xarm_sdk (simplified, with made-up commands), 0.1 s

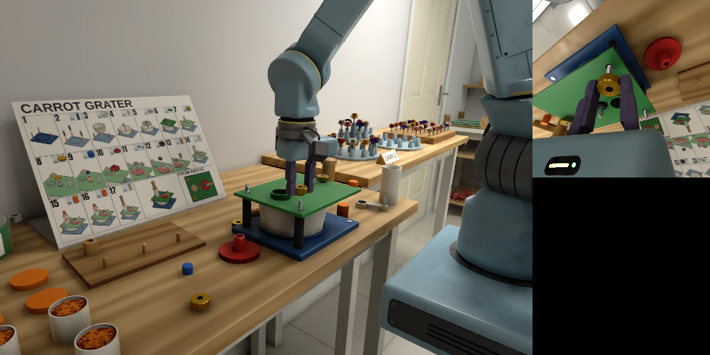R 362 205 135, 1 0 -100, 32 95 0, 27. Camera -3 691 328, 64 -72 -28, -75 -67 2
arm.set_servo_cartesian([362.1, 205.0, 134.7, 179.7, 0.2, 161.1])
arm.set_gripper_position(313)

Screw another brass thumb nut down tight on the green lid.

arm.set_servo_cartesian([361.8, 202.6, 131.2, 180.1, 0.3, 163.0])
arm.set_gripper_position(199)
